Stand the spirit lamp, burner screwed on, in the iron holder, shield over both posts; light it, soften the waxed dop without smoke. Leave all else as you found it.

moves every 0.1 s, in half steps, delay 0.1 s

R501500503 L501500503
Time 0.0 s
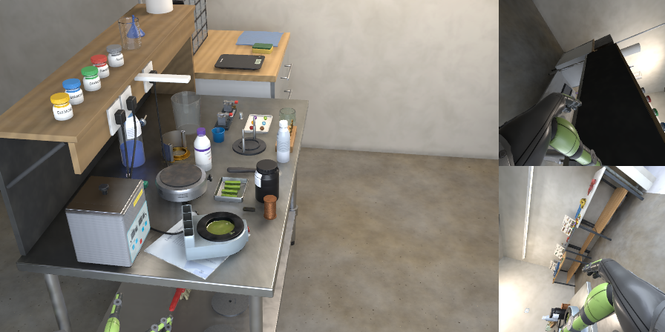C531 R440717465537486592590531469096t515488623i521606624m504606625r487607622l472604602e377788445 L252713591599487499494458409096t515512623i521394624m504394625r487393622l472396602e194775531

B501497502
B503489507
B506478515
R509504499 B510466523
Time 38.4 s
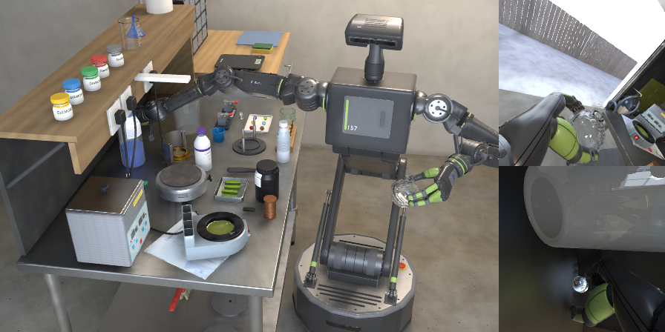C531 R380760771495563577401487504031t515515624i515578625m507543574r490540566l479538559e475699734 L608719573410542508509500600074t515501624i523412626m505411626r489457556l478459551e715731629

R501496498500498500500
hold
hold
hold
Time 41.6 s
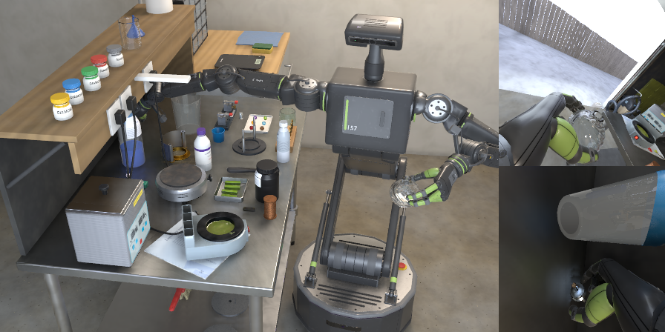C531 R377759770483572568411519458031t515515624i515578625m507543574r490540566l479538559e477701739 L608719573410542508509500600074t515501624i523412626m505411626r489457556l478459551e715731629

hold
hold
Rt500505500i500495500
hold
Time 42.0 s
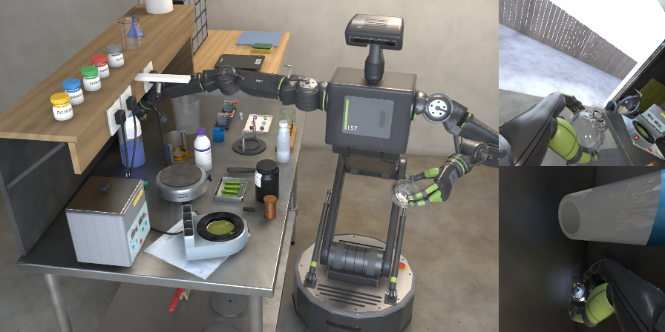C531 R377759769483572568411519458031t515515624i515578625m507543574r490540566l479538559e477701738 L608719573410542508509500600074t515501624i523412626m505411626r489457556l478459551e715731629

Rt500505500i500496500
Rt500504500i500496500
Rt500504500i500496500
Rt500504500i500496500
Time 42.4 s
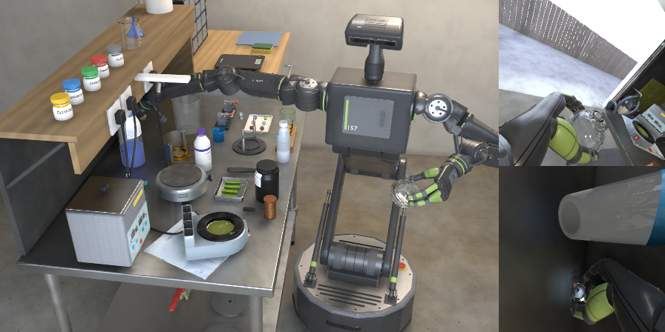C531 R377759769483572568411519458021t515521624i515572625m507543574r490540566l479538559e477701738 L608719573410542508509500600074t515501624i523412626m505411626r489457556l478459551e715731629

Rt500504500i500496500
Rt500504500i500496500
Rt500504499i501496499l500501500
Rt501511497i502489497m500500498r500501498l500501498
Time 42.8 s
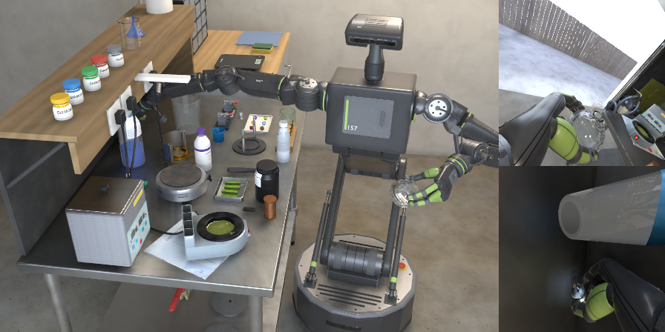C531 R377759769483572568411519458017t515524625i515570626m507543574r490540566l479539559e477701738 L608719573410542508509500600074t515501624i523412626m505411626r489457556l478459551e715731629

Rt501518495i502482495m500500497r500500497l501500497
Rt501519495i502482495m500500497r500500497l501501497
Ri503481495m500500497r500500497l501501497
Rt502519495m500500497r500500497
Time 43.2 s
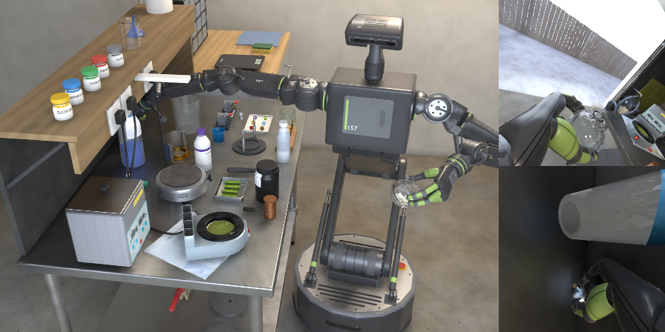C531 R377759770483572568411519458015t515526624i515568625m507543571r490540563l479540556e477701738 L608719573410542508509500600074t515501624i523412626m505411626r489457556l478459551e715731629

Rt502516496i502484496m500500497r500500497l500500498
Rt501509498i500490498m500500497r500500497l500500498
Rt501507499i500492498m500500497l500500498
Rm500500497r500501498l500501498
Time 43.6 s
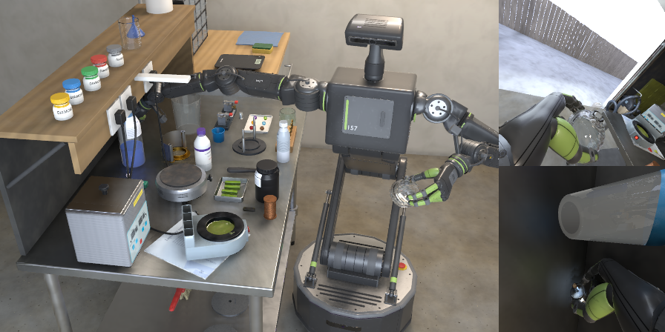C531 R377759769483572568411519458016t515525624i515569625m507543567r490540559l479540553e477701738 L608719573410542508509500600074t515501624i523412626m505411626r489457556l478459551e715731629

Rm500500497r500501498
Rt501509498m500501498l500501499
hold
Rm500501499r499501499l500501499
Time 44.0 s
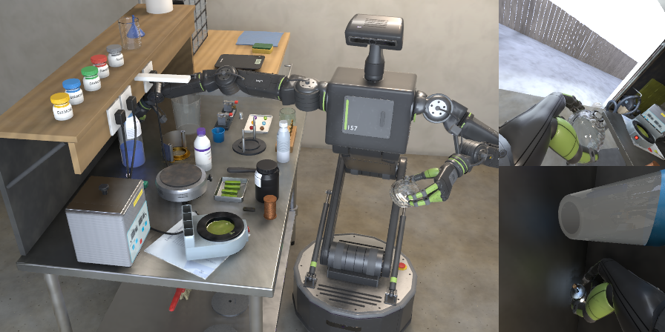C531 R377759769483572568411519458017t515525624i515568625m507544563r491541557l478541551e477701738 L608719573410542508509500600074t515501624i523412626m505411626r489457556l478459551e715731629

hold
hold
hold
hold
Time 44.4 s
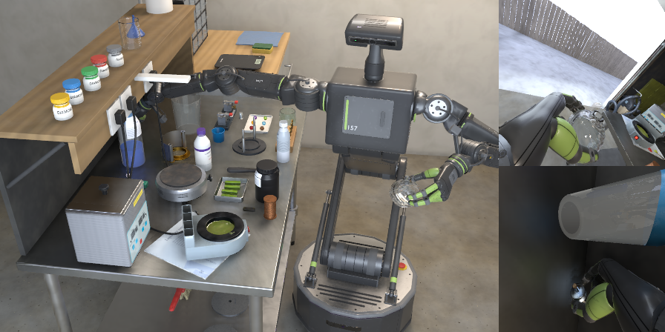C531 R377759769483572568411519458017t515525624i515568625m507545562r490542556l478542551e477701738 L608719573410542508509500600074t515501624i523412626m505411626r489457556l478459551e715731629

hold
hold
hold
hold
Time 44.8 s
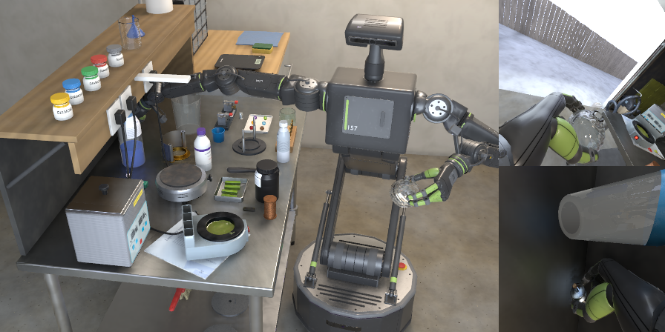C531 R377759769483572568411519458017t515525624i515568625m507545562r490542556l478542551e477701738 L608719573410542508509500600074t515501624i523412626m505411626r489457556l478459551e715731629

hold
hold
hold
hold
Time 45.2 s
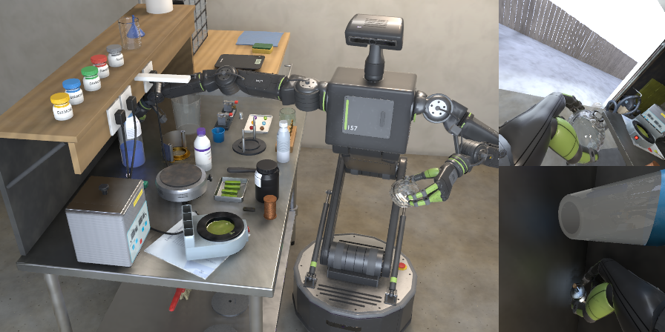C531 R377759769483572568411519458017t515525624i515568625m507545562r490542556l478542551e477701738 L608719573410542508509500600074t515501624i523412626m505411626r489457556l478459551e715731629

hold
hold
hold
Rt500504499i501496499
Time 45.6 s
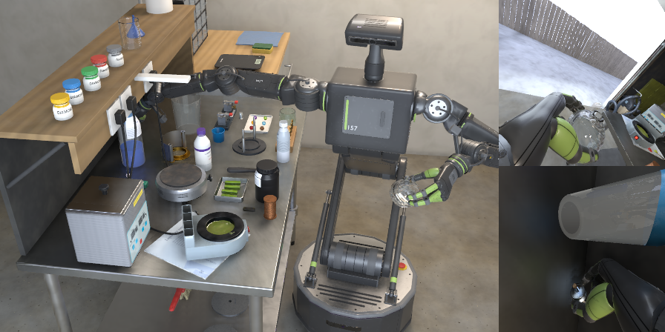C531 R377759769483572568411519458017t515525624i515568625m507545562r490542556l478542551e477701738 L608719573410542508509500600074t515501624i523412626m505411626r489457556l478459551e715731629

Rt501500500i500499500
Rt500498500i500502500
Rt500496500i500504500
Rt500495500i500506500m500499503r500499502l500499501
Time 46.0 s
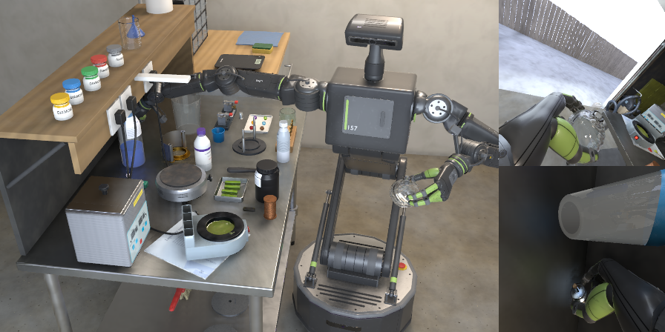C531 R377759769483572568411519458020t515523624i514570625m507545562r490542556l478542551e477701738 L608719573410542508509500600074t515501624i523412626m505411626r489457556l478459551e715731629

Rm500499507r500497503l501497503
Rm500499508r500499506l500499503
Rm499500506r500500504l500500504
Rm499500504r500500503l501499505
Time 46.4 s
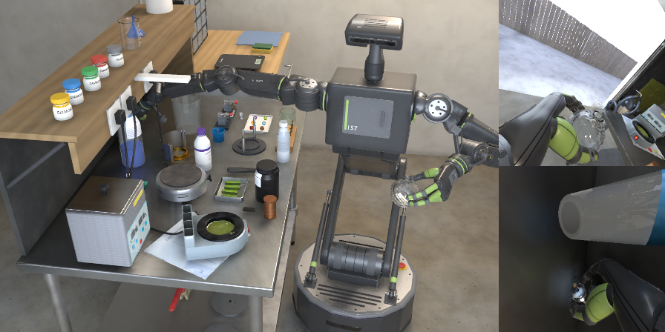C531 R377759769483572568411519458026t515519624i514575625m507543570r490540561l478540554e477701738 L608719574410542508509500600074t515501624i523412626m505411626r489457556l478459551e715731629

Rm500500503r500500502l500500503
Rm500500502r500500502l500500502
Rr500500502l500500502
Rr500500502l501500501
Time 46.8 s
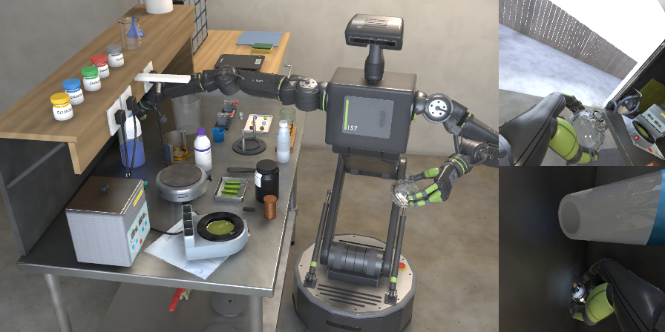C531 R377759770483572568411519458026t515518624i515576625m506543574r490540564l478540558e477701738 L608719573410542508509500600074t515501624i523412626m505411626r489457556l478459551e715731629

R503498499r500500502l501500501
R503502499l501499501
R503504499
R501506496
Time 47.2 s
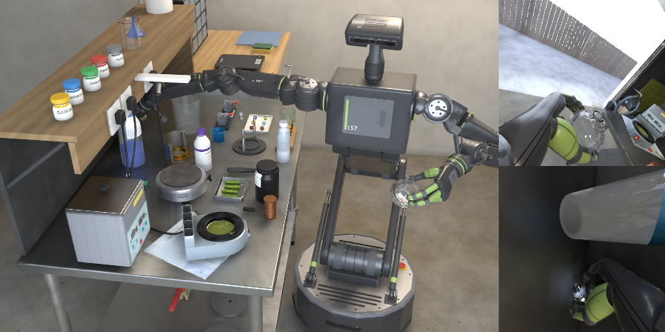C531 R377760770483572568411519458026t515518624i515576625m506543574r490540566l479539560e477701738 L608719573410542508509500600074t515501624i523412626m505411626r489457556l478459551e715731629

hold
R503496499i501500500
hold
hold
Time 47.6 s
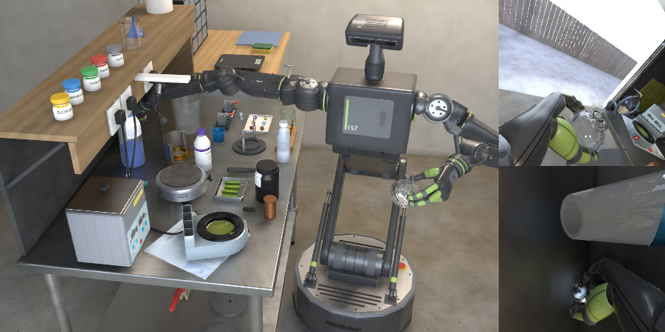C531 R377760770483572568411519458026t515518624i515575625m506543574r490540566l479539560e477702738 L608719573410542508509500600074t515501624i523412626m505411626r489457556l478459551e715731629

hold
Ri501500501
hold
Rt500505500i501495500
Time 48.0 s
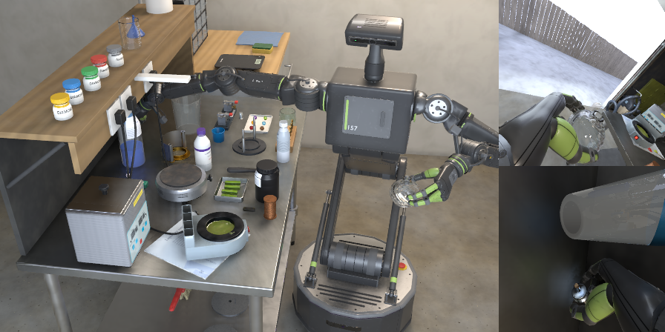C531 R377760770483572568411519458026t515518624i515575626m506543574r490540566l479539560e477702738 L608719573410542508509500600074t515501624i523412626m505411626r489457556l478459551e715731629

Ri500494500
Rt500505500i500494500
Rt500504500i500494500
Rt500504500i500494500
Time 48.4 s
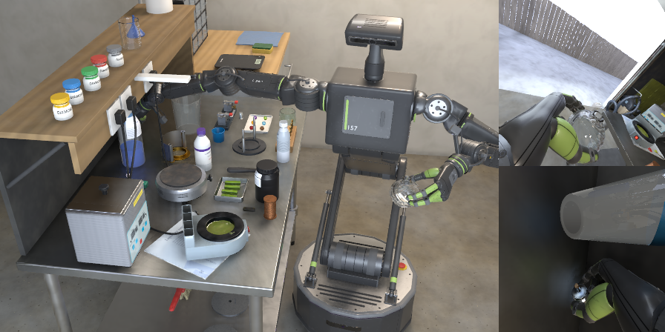C531 R377760770483572568411519458018t515523624i515570626m506543574r490540566l479539560e477702738 L608719573410542508509500600074t515501624i523412626m505411626r489457556l478459551e715731629

Rt499500500i500497500
Rt500508498i501491497m500500499r500501499l500500499
Rt501516496i502484495m500500497r500500497l500500497
Rt502520494i503481494m500500497
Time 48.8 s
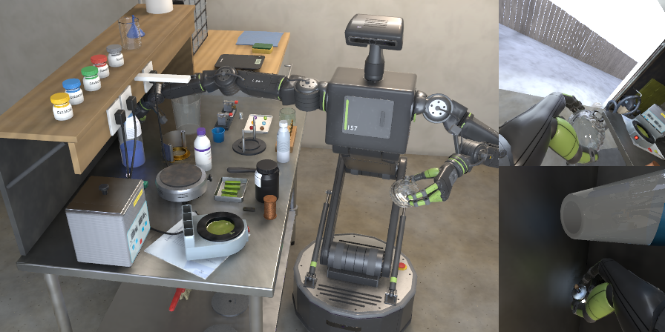C531 R377760770483572568411519458015t515525624i515566625m506543572r490540565l479539559e477702738 L608719574410542508509500600074t515501624i523412626m505411626r489457556l478459551e715731629

Rt501513497i501488497m500500497r500500497l501500497
Rt501508498i501492498m500500497r500500497l501501497
Rm500500497r500500497
Rm500500497r500500497l500500498
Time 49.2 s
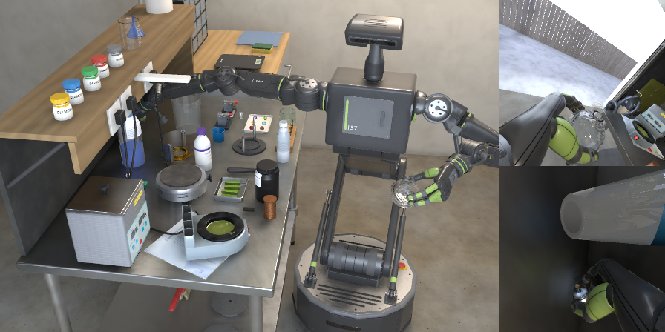C531 R377760770483572568411519458015t515525624i515567625m506543568r490540561l479540555e477702738 L608719573410542508509500600074t515501624i523412626m505411626r489457556l478459551e715731629

Rm500500497r500501497l500500498
hold
Rm500500497r500501498l500501498
hold
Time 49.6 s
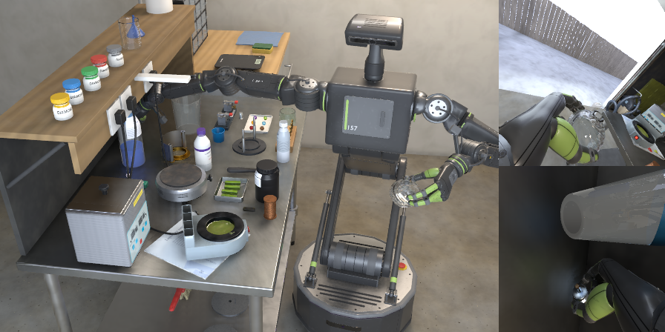C531 R377760770483572568411519458015t516525624i515567625m506544565r490541558l479540553e477702738 L608719573410542508509500600074t515501624i523412626m505411626r489457556l478459551e715731629

hold
Rm500501499r500501499l500501499
hold
hold
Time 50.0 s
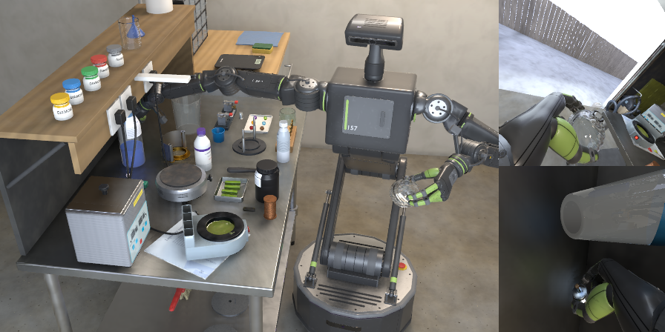C531 R377760770483572568411519458016t516525624i515567625m506544563r490541557l478541551e477702738 L608719573410542508509500600074t515501624i523412626m505411626r489457556l478459551e715731629

Rr499501499
hold
hold
hold
